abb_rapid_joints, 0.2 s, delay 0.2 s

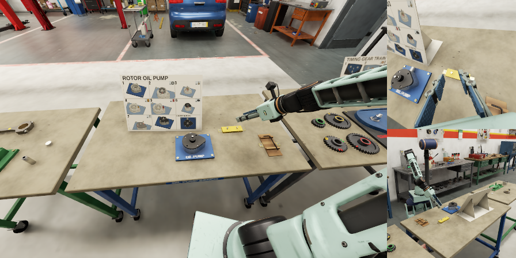R joints 67 20 57 121 35 32 90, 519 18 153, 43 48 -77, 74 -67 0, 42. Torso joints 316. Base. Head 12 48. Camera -4 152 601, 66 14 -74, 21 -98 0
MoveAbsJ [66.7,20.4,56.7,121.4,35.0,32.1,90.2], vmax, fine, tool0;
g_MoveTo 41.7;
Set_torso [316.3];
Set_base [0.0,0.0,0.0];
Set_head [11.9,48.0];

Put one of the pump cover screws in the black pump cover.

MoveAbsJ [46.8,35.9,47.7,96.1,5.7,60.7,82.6], vmax, fine, tool0;
g_MoveTo 23.7;
Set_base [-0.1,0.1,0.0];
Set_head [11.8,47.9];
